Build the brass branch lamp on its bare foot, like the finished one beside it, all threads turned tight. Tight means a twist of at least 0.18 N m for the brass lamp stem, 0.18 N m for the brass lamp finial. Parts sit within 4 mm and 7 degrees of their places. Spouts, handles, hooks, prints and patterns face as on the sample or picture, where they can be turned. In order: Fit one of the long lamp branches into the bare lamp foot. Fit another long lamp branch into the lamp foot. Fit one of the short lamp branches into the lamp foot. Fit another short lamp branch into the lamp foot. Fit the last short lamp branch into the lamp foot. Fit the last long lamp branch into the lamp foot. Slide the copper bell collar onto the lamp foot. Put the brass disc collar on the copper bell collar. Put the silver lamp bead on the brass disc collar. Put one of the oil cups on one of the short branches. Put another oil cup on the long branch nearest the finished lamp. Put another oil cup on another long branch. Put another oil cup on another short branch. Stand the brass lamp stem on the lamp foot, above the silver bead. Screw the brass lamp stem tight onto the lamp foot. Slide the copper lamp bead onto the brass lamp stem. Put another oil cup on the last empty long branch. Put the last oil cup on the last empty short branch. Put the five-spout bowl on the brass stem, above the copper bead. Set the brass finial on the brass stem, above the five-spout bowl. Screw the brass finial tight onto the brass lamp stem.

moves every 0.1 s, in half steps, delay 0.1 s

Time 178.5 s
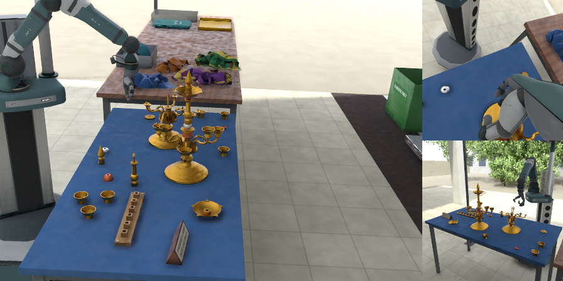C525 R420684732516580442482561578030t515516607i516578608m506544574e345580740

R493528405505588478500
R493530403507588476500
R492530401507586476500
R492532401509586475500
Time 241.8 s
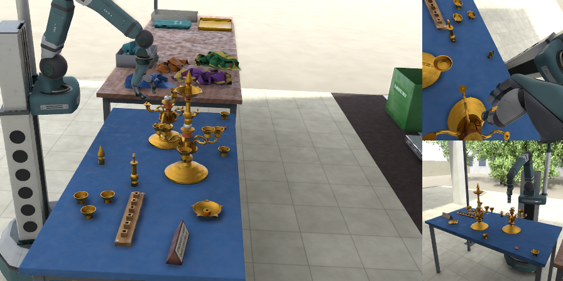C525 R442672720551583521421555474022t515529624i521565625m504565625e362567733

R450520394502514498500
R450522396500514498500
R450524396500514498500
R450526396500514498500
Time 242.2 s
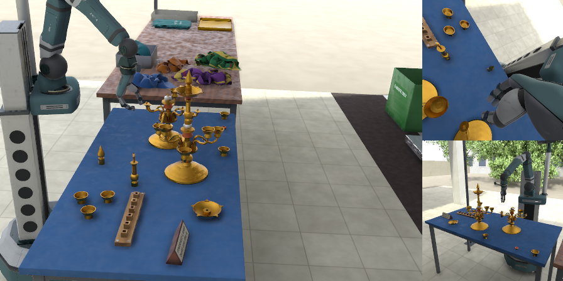C525 R431676696555582516420557482022t515529624i521565625m504565625e358567728

R450528396500514498500
R450530396500514498500
R452532394500514498500
R452536396500514498500
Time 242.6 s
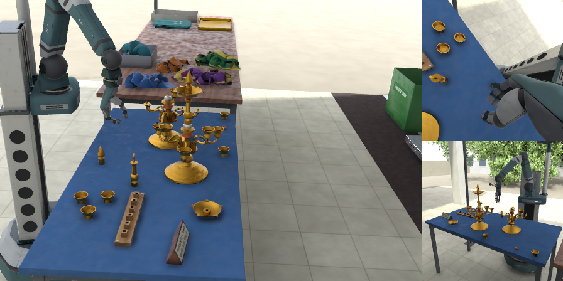C525 R419682673557581510419558491022t515529624i521565625m504565625e359568720

R452538396497514497500
R452538396497512497500
R453540398498512498500
R453544398498514498500
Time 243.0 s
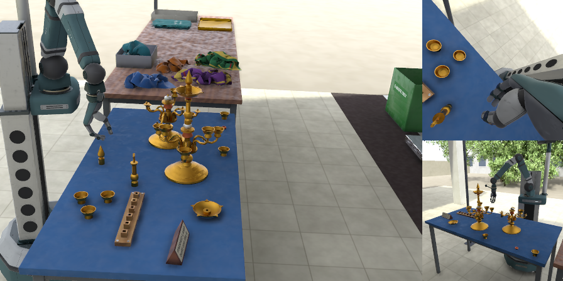C525 R408690650559581504419559498022t515529624i521565625m504565625e361573707

R455546397498512498500
R453548398498512498500
R453552400498512498500
R456552403498510498500
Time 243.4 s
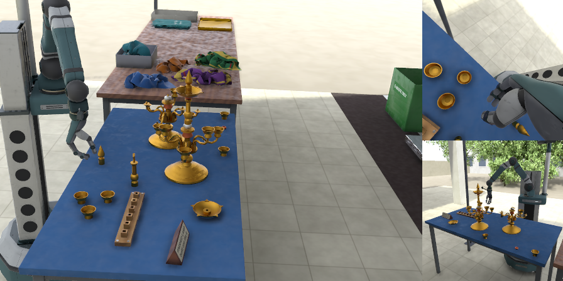C525 R398700628560580498420560505022t515529624i521565625m504565625e362581690

R460552411498508498500
R469554433498508498500
R480552457
R491542477
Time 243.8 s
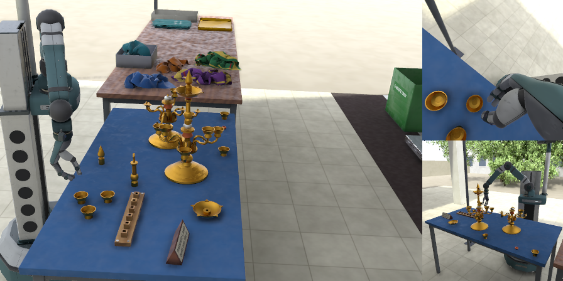C525 R389711609560580494420560509022t515529624i521565625m504565625e360593676

R498530492
hold
R500504502
hold
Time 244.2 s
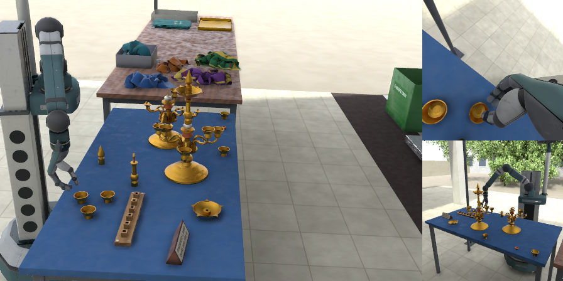C525 R388718606560580493421560509022t515529624i521565625m504565625e360598672

hold
R500512500
R500526500
R502536500
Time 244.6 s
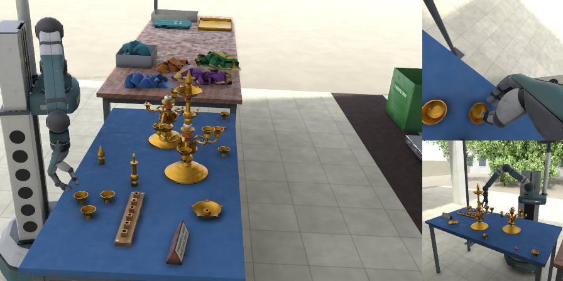C525 R388719607560580493421560509022t515529624i521565625m504565625e360598672

R502540500
R504532499
R506520499
R506510499
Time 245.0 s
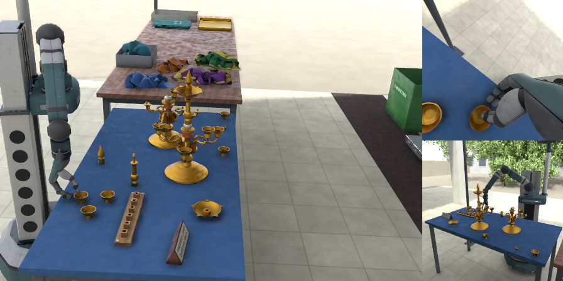C525 R388727606560580493421560509022t515529624i521565625m504565625e362603669

hold
hold
Rt500504500i500496500m500495500
hold
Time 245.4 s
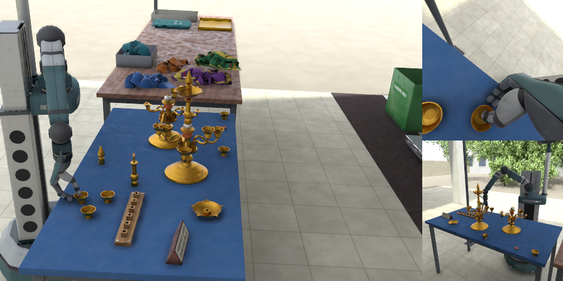C525 R389728606560580493421560509021t515529624i521565625m504565625e362604668

Rt500504500m500495500
Rt500504500i500496500m500495500
Ri500496500m500495500
Rt500503500i500496500m500495500
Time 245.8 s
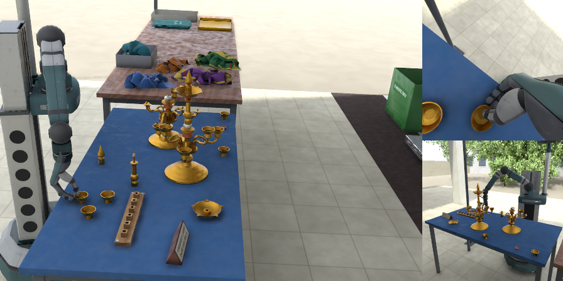C525 R389728606560580493421560509011t515534624i521560625m505558625e362604668

Rt500504500i500496500m500495500
Ri500496500m500495500
Rt500504500i500496500m500496500
Rt500504500i500495500
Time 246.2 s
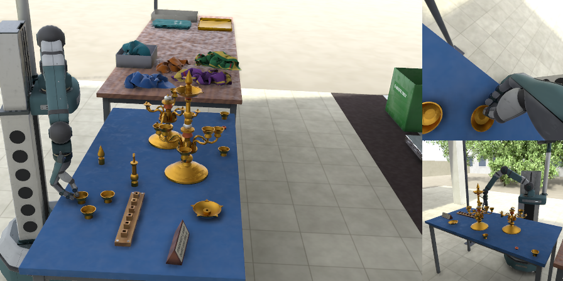C525 R389728606560580493421560509002t515537624i521555625m505553626e362604668

Rt500501500i500499500
Rt500504499i500498499m500498499
Rt501508497i499496498m500497498
Rt501510496m500496497
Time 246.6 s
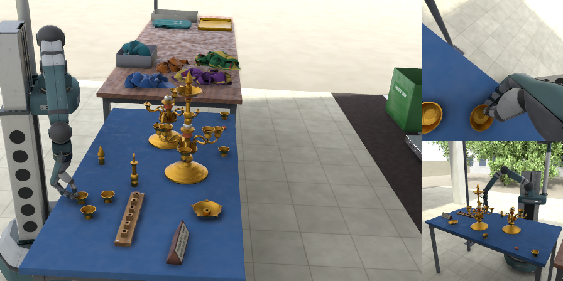C525 R389728606560580493421560509000t515539624i521553625m504552626e362604668

Rt501511497i499494498m500495498
R500494500t500509497
R500490500i500493497
R500486500
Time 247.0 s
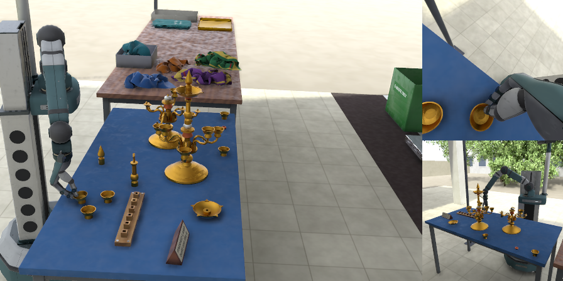C525 R389727606560580493421560509000t516540624i521553625m504550625e362604668

R500482500i500494498m500497498
R500472500
R500466500
R500468500
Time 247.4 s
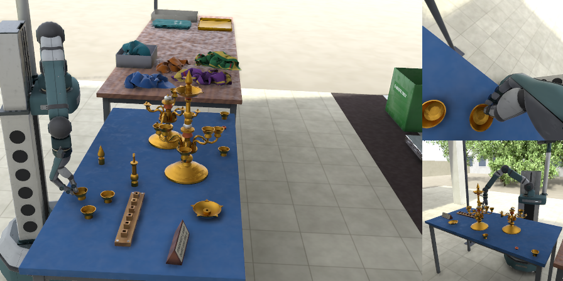C525 R389722606560580493421560509000t515540624i521552625m504550625e362601670

R500474500t501511496i499494497m500496498
R500486502t501512495i499493496
R500494500t501513495i499492497
hold
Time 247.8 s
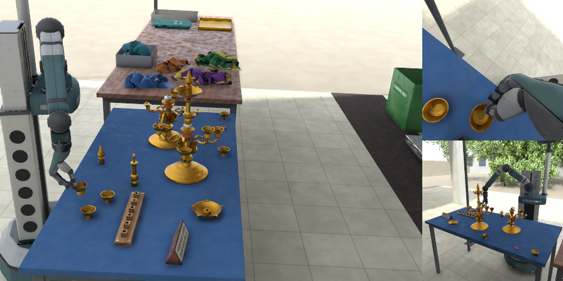C525 R389718606560580493421560509000t515540624i521552625m503550625e361598672

Ri499492497
R500500502
R504494509
R510486518
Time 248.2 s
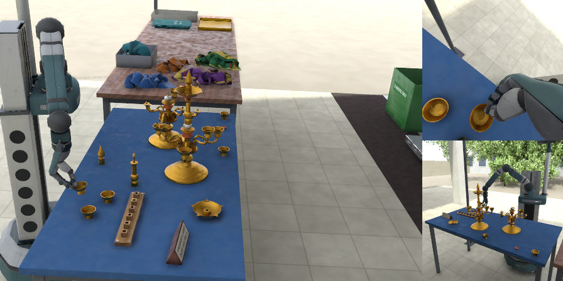C525 R389718607560580493421560509000t515540624i521552625m503550625e361598672

R520474536
R530464553502498500500
R539454573
R546446588502496502500
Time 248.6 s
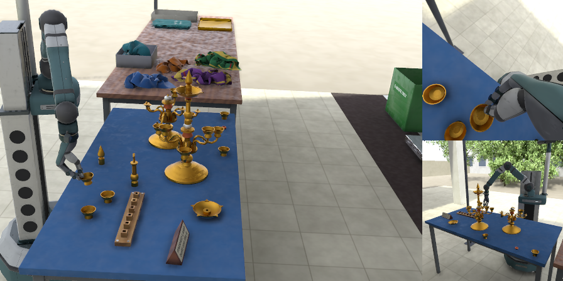C525 R394711616560580494421560509000t515541624i521552625m503550625e362592678

R552444595
R555448599502496502500
R555450599502496502500
R555452600503496503500
